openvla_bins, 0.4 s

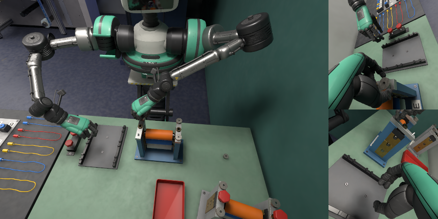R -353 108 780, -2 62 78, 100 7 -3, 34, tips 15 22 124, 24 71 125, 6 71 125, -10 40 66, -21 39 60. L -101 31 762, -2 63 78, 95 -22 20, 15, tips 16 -27 124, 16 -70 125, 7 -44 66, -10 -40 59, -22 -39 53. Base. Camera 849, 1 -62 -78

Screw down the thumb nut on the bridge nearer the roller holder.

128 128 128 128 128 128 91 128 128 128 128 128 128 128 128 128 128 128 128 128 128 128 127 128 129 131 66 50 27 127 126 129 128 132 128 127 128 135 128 128 134 129 128 133 128 128 128
